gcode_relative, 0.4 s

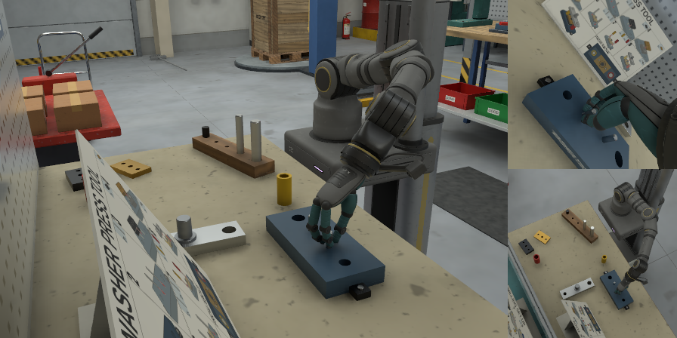R 377 518 46, 9 0 -100, 98 15 9, 5, tips 12 30 104, 20 47 105, 5 49 105. Base. Camera 722 1095 442, -33 -86 -38, -93 37 -3

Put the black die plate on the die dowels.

G91 G1 X12.7 Y-13.5 Z41.8 A0.0 B-0.2 C-0.5 S35.6
M100 (thumb) -0.1 -16.0 0.0
M100 (index) 0.2 17.2 -0.1
M100 (middle) 0.5 16.2 0.0
